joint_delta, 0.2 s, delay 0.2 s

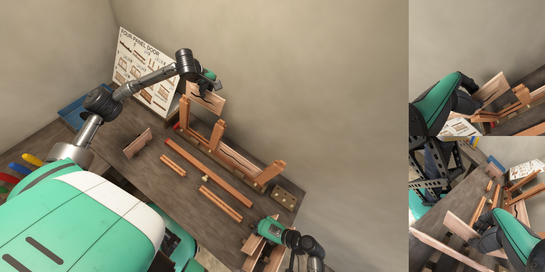R joints 63 94 -73 109 122 -71 -83, 338 -364 157, -1 -6 -100, 1 100 -6, 8, tips 18 28 125, 23 51 123, 3 50 120, -10 40 66, -22 39 60. L joints 92 31 -55 88 57 -99 44, 578 122 424, 0 -1 -100, -100 1 0, 9, tips 16 -35 125, 21 -60 125, 4 -58 123, -10 -40 60, -21 -40 54. Torso joints 306. Base. Camera 139 -117 964, 45 21 -87, 59 -80 12

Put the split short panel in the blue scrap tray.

R502498503504498502513492t501525492i497489494m502491495r500500500l500500500 L507499505504503489502491t501483494i500508498m500509496r500500500l501500500 B500500500
